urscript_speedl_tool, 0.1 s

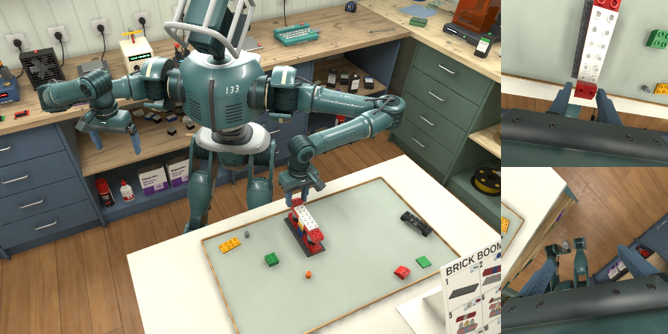R -398 672 807, 0 100 0, -98 0 18, 110. L 128 853 756, 0 100 -1, -92 0 -39, 43. Base. Camera 958, -1 68 73, 100 2 0

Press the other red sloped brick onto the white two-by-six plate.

speedl(in_tool([0.000, 0.000, 0.000, 0.00, 0.00, 0.00]), a=5) # right
rq_move(0) # right
speedl(in_tool([0.000, 0.000, -0.050, 0.00, 0.00, 0.00]), a=5) # left
rq_move(156) # left
set_base([0.000, 0.000, 0.00])
